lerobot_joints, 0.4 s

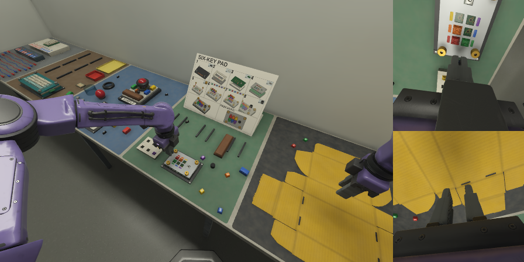R joints 139 113 54 128 30 139 97, 333 -440 153, 0 0 -100, -77 64 0, 24. L joints 111 27 53 95 -51 -74 -43, 517 123 66, 1 0 -100, -86 50 0, 3. Torso joints 744. Base. Camera 128 1 638, 66 1 -75, 2 -100 0
{"right_j1.pos": 138.9, "right_j2.pos": 113.0, "right_j3.pos": 53.7, "right_j4.pos": 128.5, "right_j5.pos": 29.5, "right_j6.pos": 138.7, "right_j7.pos": 97.2, "right_grip.pos": 26, "left_j1.pos": 111.2, "left_j2.pos": 27.4, "left_j3.pos": 52.7, "left_j4.pos": 94.9, "left_j5.pos": -51.3, "left_j6.pos": -73.9, "left_j7.pos": -42.7, "left_grip.pos": 3, "t1.pos": 744.2, "forward.pos": 0.0, "left.pos": 0.0, "turn_left.pos": 0.0}

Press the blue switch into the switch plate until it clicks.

{"right_j1.pos": 138.9, "right_j2.pos": 112.9, "right_j3.pos": 53.7, "right_j4.pos": 128.5, "right_j5.pos": 29.5, "right_j6.pos": 138.7, "right_j7.pos": 97.2, "right_grip.pos": 26, "left_j1.pos": 112.4, "left_j2.pos": 23.1, "left_j3.pos": 53.1, "left_j4.pos": 99.6, "left_j5.pos": -52.1, "left_j6.pos": -71.5, "left_j7.pos": -35.4, "left_grip.pos": 0, "t1.pos": 744.0, "forward.pos": -0.1, "left.pos": 0.0, "turn_left.pos": 0.0}
